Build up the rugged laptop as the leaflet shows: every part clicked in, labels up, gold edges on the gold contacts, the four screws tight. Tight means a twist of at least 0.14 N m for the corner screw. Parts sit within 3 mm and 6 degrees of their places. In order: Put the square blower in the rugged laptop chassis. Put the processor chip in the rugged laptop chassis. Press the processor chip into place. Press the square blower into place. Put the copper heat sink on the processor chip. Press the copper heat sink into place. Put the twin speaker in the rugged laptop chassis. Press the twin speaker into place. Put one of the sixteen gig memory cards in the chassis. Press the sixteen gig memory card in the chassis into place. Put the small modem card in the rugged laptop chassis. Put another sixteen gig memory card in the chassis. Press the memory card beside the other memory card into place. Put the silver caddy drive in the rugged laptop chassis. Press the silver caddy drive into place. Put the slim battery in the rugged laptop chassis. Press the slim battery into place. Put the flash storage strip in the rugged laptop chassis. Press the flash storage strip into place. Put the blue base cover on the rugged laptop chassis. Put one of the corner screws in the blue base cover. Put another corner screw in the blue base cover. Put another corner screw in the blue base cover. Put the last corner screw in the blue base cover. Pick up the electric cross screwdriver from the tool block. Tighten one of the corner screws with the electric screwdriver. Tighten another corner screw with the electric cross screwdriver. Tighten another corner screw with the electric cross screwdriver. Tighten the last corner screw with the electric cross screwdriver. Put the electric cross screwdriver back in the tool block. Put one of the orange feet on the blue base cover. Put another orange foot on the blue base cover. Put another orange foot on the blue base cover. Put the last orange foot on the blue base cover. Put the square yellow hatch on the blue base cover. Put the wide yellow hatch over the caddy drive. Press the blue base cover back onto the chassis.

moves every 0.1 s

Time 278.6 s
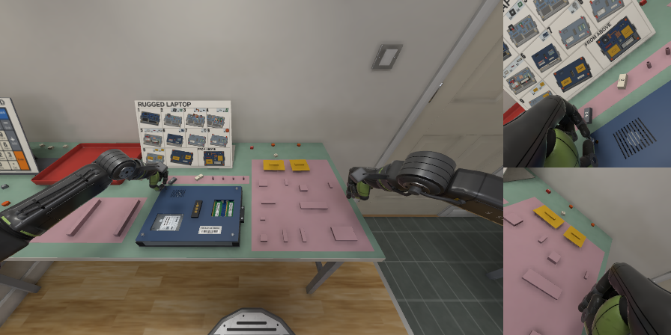C542 R574602332500600500499500600000t521544580i517546624m506543575r490541566l477539559e631554255 L415620358500600499500499400000t517465606i519447608m507456569r490459561l479460555e376576267 E500542

L500501499501500501500i500502500r500499499
L500501498
L501501498
Lt500496498
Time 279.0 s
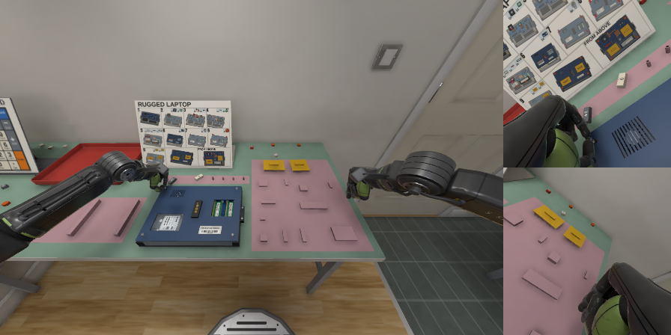C542 R574602332500600500499500600000t521544580i517546624m506543575r490541566l477539559e631554255 L415621358499600500500500400000t517465606i519447608m507456569r490458561l479460555e376576267 E500542

L500501499
hold
L500501499
hold
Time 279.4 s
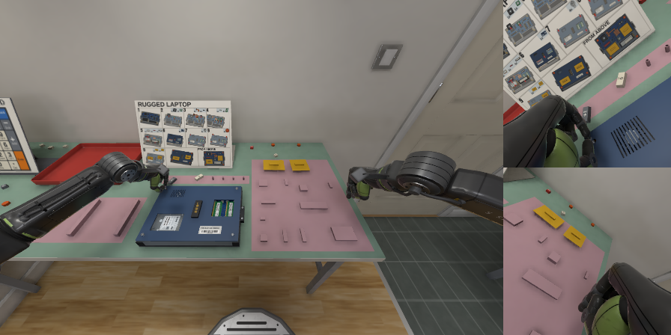C542 R574602332500600500499500600000t521544580i517546624m506543575r490541566l477539559e631554255 L415621358499600500500500400000t517465606i519446609m507456569r490458561l479460555e376577267 E500542

L500500499
L500500499
L500501499
L500501499
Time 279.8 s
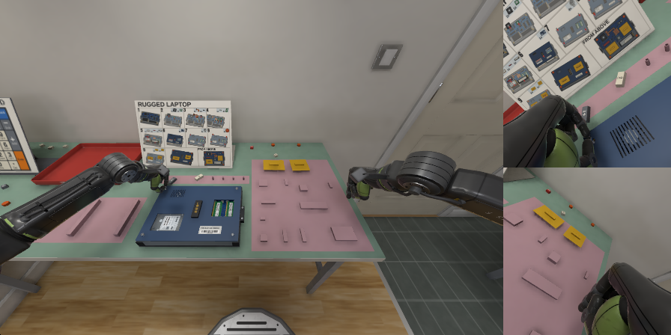C542 R574602332500600500499500600000t521544580i517546624m506543575r490541566l477539559e631554255 L415622358499600500500500400000t517465606i519446609m507456569r490458561l479460555e376577267 E500542

L500501499
hold
L500499499
hold
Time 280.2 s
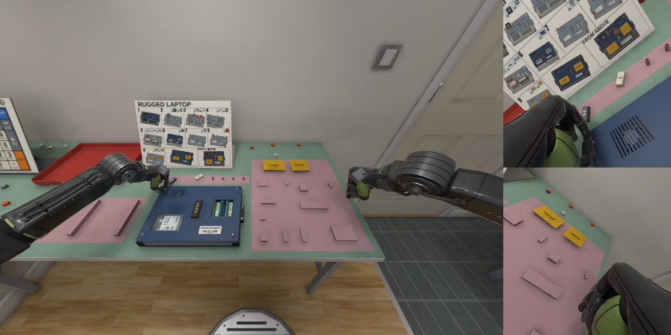C542 R574602332500600500499500600000t521544580i517546624m506543575r490541566l477539559e631554255 L415622358499600500500500400000t517465606i519446609m507456569r490458561l479460555e376577267 E500542

Lt501498499i501504498
hold
hold
hold
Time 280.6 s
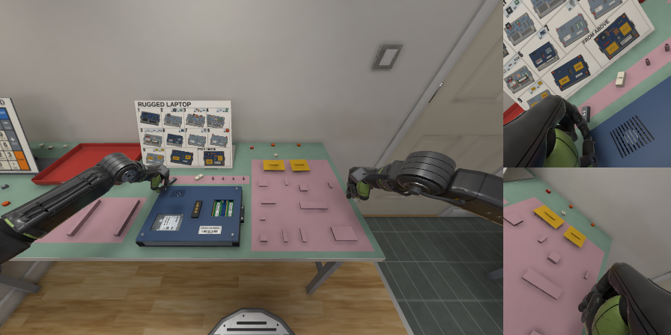C542 R574602332500600500499500600000t521544580i517546624m506543575r490541566l477539559e631554255 L415622358499600500500500400000t518465606i519446609m507456569r490458561l479460555e376577267 E500542

hold
L500498498500499499500
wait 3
L500499499
L500500499
L500501499
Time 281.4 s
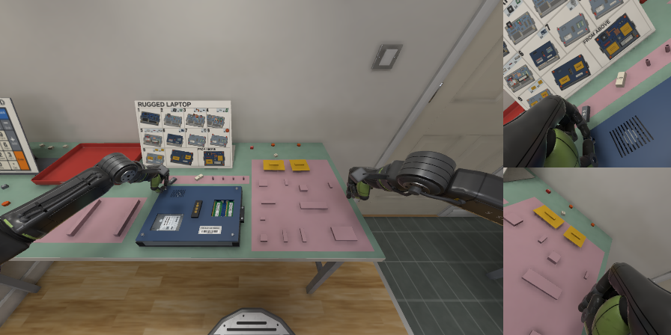C542 R574602332500600500499500600000t521544580i517546624m506543575r490541566l477539559e631554255 L415622358500600500501500400000t518465606i519447609m507456569r490458561l479460555e376577267 E500542

hold
L500499499
hold
hold
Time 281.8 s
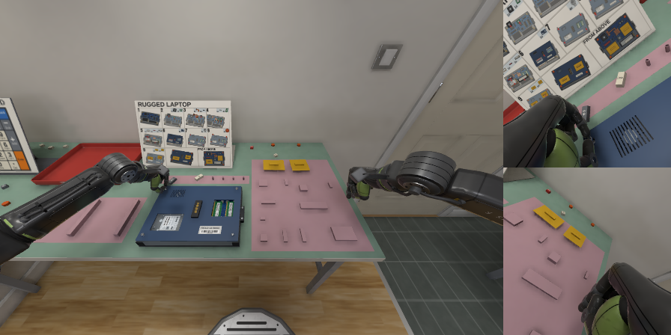C542 R574602332500600500499500600000t521544580i517546624m506543575r490541566l477539559e631554255 L415622358500600500501500400000t518465606i519447609m507456569r490458561l479460555e376577267 E500542

hold
hold
hold
hold
L499498499500501500500
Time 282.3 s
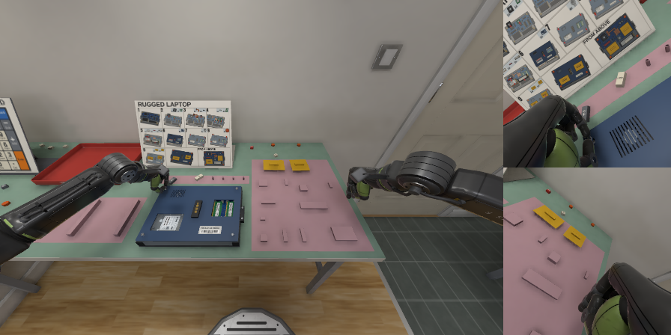C542 R574602332500600500499500600000t521544580i517546624m506543575r490541566l477539559e631554255 L415622358500600500501500400000t518465606i519447609m507456569r490458561l479460555e376577267 E500542

L499498500
hold
L501499501
hold
